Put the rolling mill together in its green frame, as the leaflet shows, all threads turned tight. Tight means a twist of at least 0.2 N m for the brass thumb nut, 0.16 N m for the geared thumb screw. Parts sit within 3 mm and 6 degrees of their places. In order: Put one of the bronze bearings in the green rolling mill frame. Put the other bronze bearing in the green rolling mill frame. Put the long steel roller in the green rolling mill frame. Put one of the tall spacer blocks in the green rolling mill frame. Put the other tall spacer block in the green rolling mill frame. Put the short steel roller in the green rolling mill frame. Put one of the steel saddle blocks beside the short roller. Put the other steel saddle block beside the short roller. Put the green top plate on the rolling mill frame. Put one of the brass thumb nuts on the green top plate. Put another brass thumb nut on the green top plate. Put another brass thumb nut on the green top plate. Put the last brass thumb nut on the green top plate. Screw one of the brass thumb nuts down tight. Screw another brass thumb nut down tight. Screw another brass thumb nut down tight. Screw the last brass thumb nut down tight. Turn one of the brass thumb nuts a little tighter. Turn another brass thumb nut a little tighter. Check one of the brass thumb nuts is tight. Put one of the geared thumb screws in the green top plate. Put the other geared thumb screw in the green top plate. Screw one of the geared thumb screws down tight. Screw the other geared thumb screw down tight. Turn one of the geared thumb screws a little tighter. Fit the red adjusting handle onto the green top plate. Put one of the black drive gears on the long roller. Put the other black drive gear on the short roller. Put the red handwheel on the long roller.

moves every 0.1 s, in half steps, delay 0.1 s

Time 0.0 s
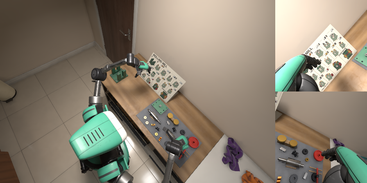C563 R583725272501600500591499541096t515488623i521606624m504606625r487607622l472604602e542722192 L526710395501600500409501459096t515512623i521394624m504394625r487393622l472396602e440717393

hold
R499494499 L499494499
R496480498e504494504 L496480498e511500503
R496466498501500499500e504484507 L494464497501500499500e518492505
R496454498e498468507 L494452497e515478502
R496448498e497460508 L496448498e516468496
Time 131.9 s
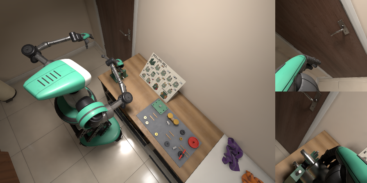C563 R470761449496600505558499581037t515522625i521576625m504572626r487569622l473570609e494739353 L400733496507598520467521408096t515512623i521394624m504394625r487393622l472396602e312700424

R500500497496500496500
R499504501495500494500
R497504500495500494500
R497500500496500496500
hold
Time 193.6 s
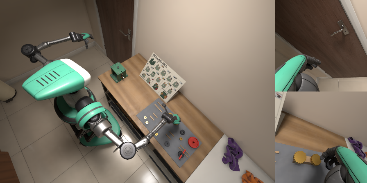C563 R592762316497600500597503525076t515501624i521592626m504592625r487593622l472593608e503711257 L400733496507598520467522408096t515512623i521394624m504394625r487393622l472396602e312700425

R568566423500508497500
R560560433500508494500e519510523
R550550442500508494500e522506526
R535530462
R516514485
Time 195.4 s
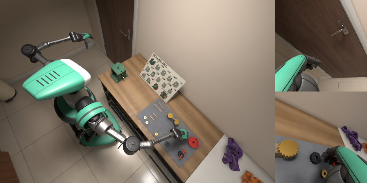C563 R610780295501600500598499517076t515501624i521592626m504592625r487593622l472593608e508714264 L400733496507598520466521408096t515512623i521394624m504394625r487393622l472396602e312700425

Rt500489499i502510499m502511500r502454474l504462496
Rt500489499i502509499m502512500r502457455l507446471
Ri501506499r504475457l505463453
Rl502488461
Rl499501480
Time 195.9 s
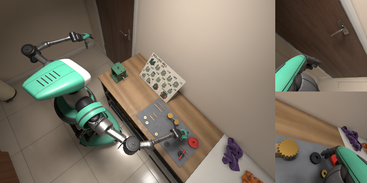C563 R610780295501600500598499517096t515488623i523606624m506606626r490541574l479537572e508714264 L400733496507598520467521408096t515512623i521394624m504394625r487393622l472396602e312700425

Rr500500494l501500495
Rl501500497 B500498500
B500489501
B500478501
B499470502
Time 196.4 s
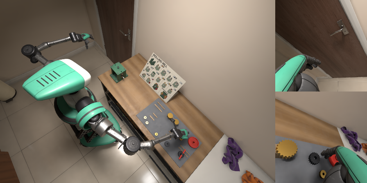C563 R612779294501600500598499518096t515488623i523606624m506606625r490540566l479539560e509714263 L401734495508598520467521408096t515512623i521394624m504394625r487393622l472396602e313700423

B499472502
B500481501
hold
hold
hold
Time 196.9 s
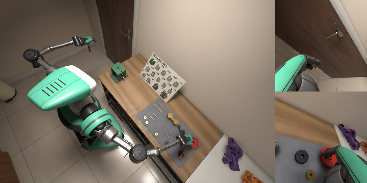C563 R620781285500600501598500518096t515488623i523606624m506606625r490540566l479539560e517714254 L409732485507598521467522408096t515512623i521394624m504394625r487393622l472396602e320700414

hold
hold
hold
hold
hold
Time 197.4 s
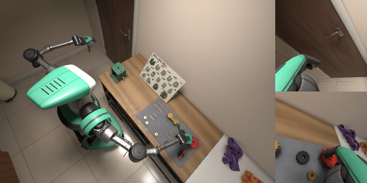C563 R619781285500600500598500518096t515488623i523606624m506606625r490540566l479539560e517714255 L408732486507598521467522408096t515512623i521394624m504394625r487393622l472396602e320700414

hold
hold
R502502496t500502501i500498501m500498500
R503502494t500507501i500492501m500492500
Rt500511501i500489501m500488500
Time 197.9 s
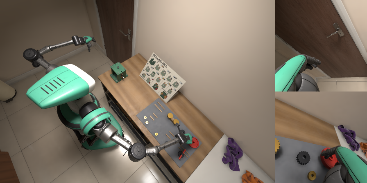C563 R619781286501600500598499518096t515489623i523604625m506605625r490540566l479539560e517714255 L408733486507598520467522408096t515512623i521394624m504394625r487393622l472396602e320700414

R500498500t500513501i500488500m500488500
Rt500512500i500489500m500488500
Rt500512500i500489500m500488500
Rt500512500i500488500m500488500
Rt500512500i500489500m500488500
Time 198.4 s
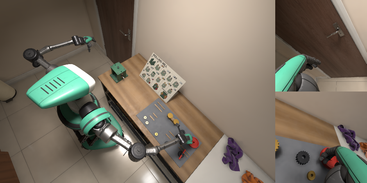C563 R619780285501600500598499518062t515508624i523585626m506585626r490540566l479539560e517714255 L408733486507598520467521408096t515512623i521394624m504394625r487393622l472396602e320700414

Rt500511500i500489500m500489500
R500500497t500508500i500495500m500495500
Rt500502500i500496500m500497500
Rt500499500
Rt500504499i500496499m500496499r500500499l500500499
Rt500502500i501500500m500499500r500499500l500500499
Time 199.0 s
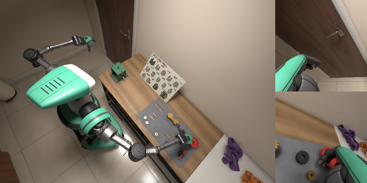C563 R619781285501600500598499518038t515520625i523572625m506573625r490540566l479539560e517715255 L408733486507598520467521408096t515512623i521394624m504394625r487393622l472396602e320700414

R499508501r500499500l500501500
R500524503i500501500l500500501
R500536503
R500540500r500501500
R500536500
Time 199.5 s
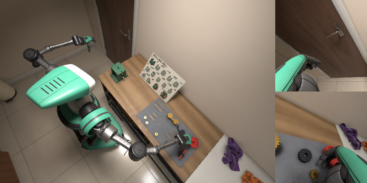C563 R619786285500600500598500518035t515522625i524572625m506572625r490540566l479539560e517716256 L408733486507598520467521408096t515512623i521394624m504394625r487393622l472396602e320700414

R499528501
R500518500
hold
hold
hold
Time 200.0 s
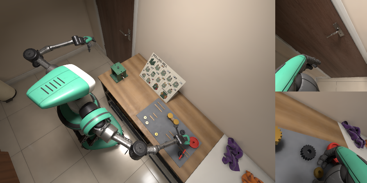C563 R619791285501600500598499518035t515522625i523572625m506572625r490540566l479539560e518718258 L408733486507598520467521408096t515512623i521394624m504394625r487393622l472396602e320700414

hold
Rt500503500i500498500m500497500
Rt500506500i500496500m500495500
Rm500495500
Rt500505500i500496500m500495500
Rt500505500i500496501m500495500
Rt500505500m500495500
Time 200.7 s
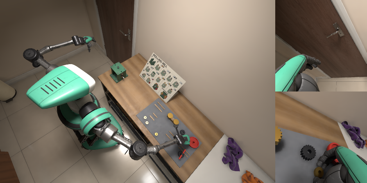C563 R619791285501600500598499518023t515528625i523567625m506565626r490540566l479539560e518718258 L408733486507598520467521408096t515512623i521394624m504394625r487393622l472396602e320700414

Rt500500499i500495500m500494500
Rt500499499i500493499m500500499
Rt500507498i500497499m500497498l500500499
Rt501514497i499497499m500497498r500500497l500500498
Ri499498499m500496499l501500497
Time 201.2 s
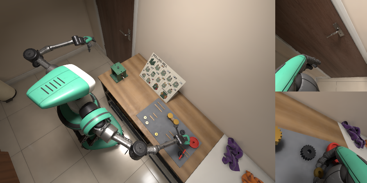C563 R619791285501600500598499518019t515528624i524563626m506562625r490540566l478539560e518718258 L408733486507598520467521408096t515512623i521394624m504394625r487393622l472396602e320700414

Rt501511498i499496499r500500497
Rm500495498r500500497l501501497
Rm500494498
Rr500500497l500500498
R500496500r500500497l500500498
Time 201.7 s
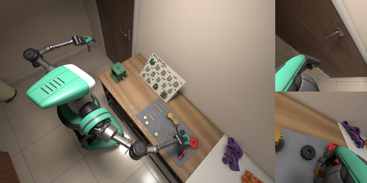C563 R619791285501600500598499518018t515530625i524564626m506563625r490540561l479540555e518718258 L408733486507598520467521408096t515512623i521394624m504394625r487393622l472396602e320700414

R497478503
R493458510500494500500i499495498r500501497l500501498
R473452533500478500500
R448460559500462500500
R433466578500452500500r499501499l500501499
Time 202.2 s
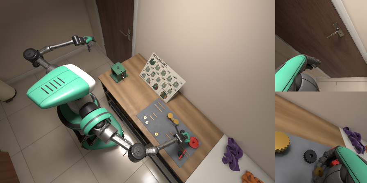C563 R617785289501600500597499525018t515530625i524564625m506563626r491541557l479540553e516715254 L408733486507598520467521408096t515512623i521394624m504394625r487393622l472396602e320700414

R426468588500446500500t501512497i499494499
R423470591501444501500t501513496m500493497r499501499l500501499
R423470591501444501500t501514496i499493498r500501499
R423470591501442501500
R422470592500442503500
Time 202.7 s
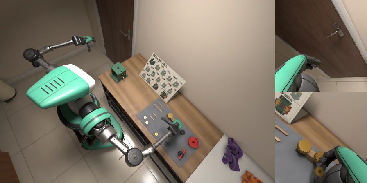C563 R596775314502600500571499570018t515530625i524564626m506562625r490542556l478542551e512713248 L408733486507598520467521408096t515512623i521394624m504394625r487393622l472396602e320700414

R422470592500442503500
R423470593501442501500
R423470593501444501500e520494525
R424470592501444501500e524494535
R424468592501442501500e527496541
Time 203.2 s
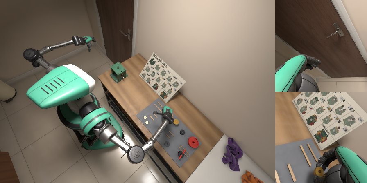C563 R575768338501600500527500596018t515530625i524564625m506562625r490543556l478542551e514713251 L408733486507598520467521408096t515512623i521394624m504394625r487393622l472396602e320700414

R422470592501442501500e531500551
R423468591500444500500e532500558
R423468591500444500500e530496562
R423470591501444501500t501511497i499495499e530494570
R425470589500446503500t500509497m500494497
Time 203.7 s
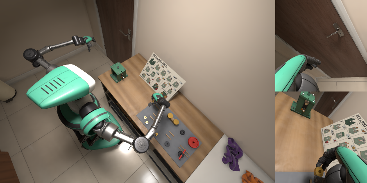C563 R555759362502600501474500597018t515530625i524564625m506562625r490543556l478542551e522712265 L408733486507598520467521408096t515512623i521394624m504394625r487393622l472396602e320700414

R426468591499446501500t500511497
R426468591500444500500
R423470591501444501500t501514496i499494498m500494497
R425470589501444501500m500493497e504488613
R425470589500446500500e494484617
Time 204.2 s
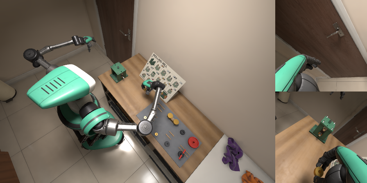C563 R535752386500600500430500571018t515530624i523563626m506562625r490543556l478542551e528711290 L408733486507598520467522408096t515512623i521394624m504394625r487393622l472396602e320700414

R425468589501446499500e483484622
R423472588501446499500e471486628
R428470584501448499500e459482629
R438476571500456500500e451486614
R451478556500466500500
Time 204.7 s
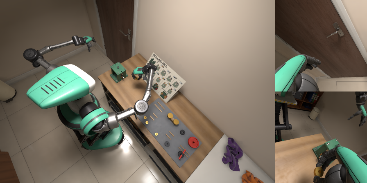C563 R515744409501600501404500529018t516530624i523563625m506562625r490543556l478542551e522707323 L408733486507598520467521408096t515512623i521394624m504394625r487393622l472396602e320700415

R472488532500480500500
Rt500510497i500496499m500495498
hold
hold
hold
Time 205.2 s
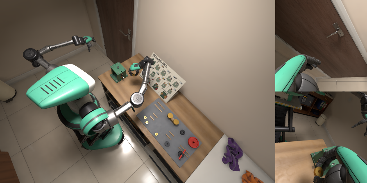C563 R510742415500600501401500517018t515530624i524563625m506562625r490543556l478542551e515705336 L408733486507598520467521408096t515512623i521394624m504394625r487393622l472396602e320700414

hold
B500502500
B500508500
B500517500
B500527500
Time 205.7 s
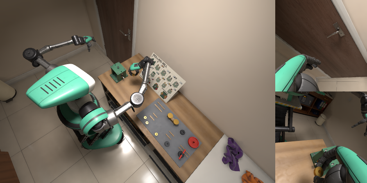C563 R510742416500600501402500517018t515530624i524563625m506562625r490543556l478542551e514705337 L407732487507598521467522408096t515512623i521394624m504394625r487393622l472396602e319700415

B501535500
B501541500
B500547501
B500551501
B501552500
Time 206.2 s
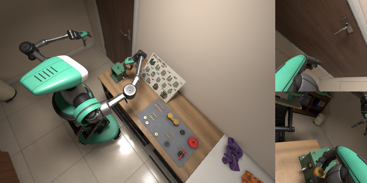C563 R495742433500600501401500517018t515530624i524563625m506562625r490543556l478542551e502705351 L392733504507598520467521408096t515512623i521394624m504394625r487393622l472396602e307700430

B501552500
B500551500
B500548500
B500543500
B501537501
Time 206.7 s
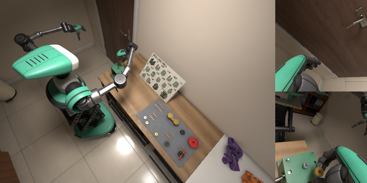C563 R478742454501600500401500517018t515530624i524563625m506562625r490543556l478542551e484705372 L375733525507598520467521408096t515512623i521394624m504394625r487393622l472396602e289700451

B501529501
B500520500
B500510500
hold
hold
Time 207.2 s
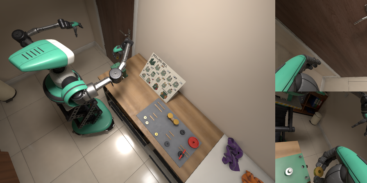C563 R470742463501600500401501517018t515530624i524563625m506562625r490543556l478542551e476705383 L367733534507598520467521408096t515512623i521394624m504394625r487393622l472396602e280700461

hold
hold
hold
hold
hold
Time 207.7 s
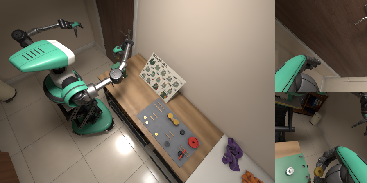C563 R471742463500600501401500517018t515530624i524563625m506562625r490543556l478542551e476705383 L367733534507598520467521408096t515512623i521394624m504394625r487393622l472396602e280700461

hold
R503526500
R500550503
R500556503t501510498
R501546501
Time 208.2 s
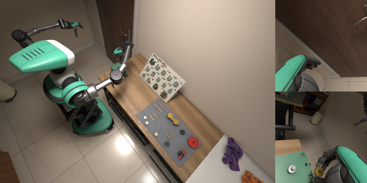C563 R471749463500600500401500517018t515530624i524563625m506562625r490543556l478542551e476708383 L368733533507598520467521408096t515512623i521394624m504394625r487393622l472396602e280700461

R501528499
hold
hold
hold
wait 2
R499500501
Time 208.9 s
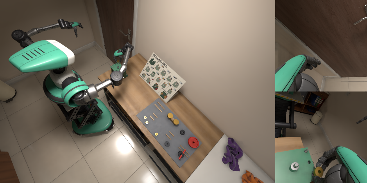C563 R471754463500600501401500517018t516530625i524563625m506562625r490543556l478542551e476711382 L368733533507598520467521408096t515512623i521394624m504394625r487393622l472396602e280700461

R499498501
hold
hold
hold
R500504503499500496500
R500508503496500493500
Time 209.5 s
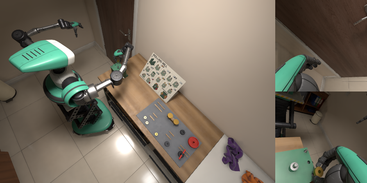C563 R471754463501600501401501517018t516530625i524563625m506562625r490543556l478542551e476711383 L368733533507598520467521408096t515512623i521394624m504394625r487393622l472396602e280700461

R499510501
R500508500
R500506500
R500506500
R500508500
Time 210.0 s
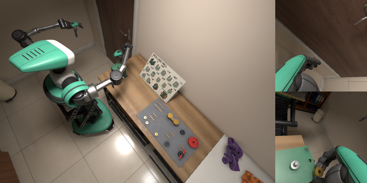C563 R471756463504600499402504517018t516530625i524563625m506562625r490543556l478542551e475711384 L368733533507598520467521408096t515512623i521394624m504394625r487393622l472396602e280700461

R500508500
R499506499
R499506499
R500506500
R500506500
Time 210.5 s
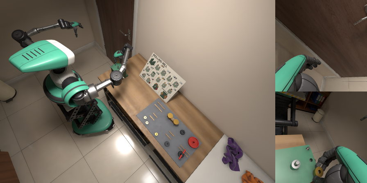C563 R471758463504600499402504517018t516530625i524563625m506562625r490543556l478542551e475712384 L368733533507598520467521408096t515512623i521394624m504394625r487393622l472396602e280700461

R500502500
Rt501512497
Rt501513496m499494498
Rt501514496i499495499
R500502500500508500500t501515496m500493498
R500502500500544497500t501514496e530494453
R501502499500582497500i499494498
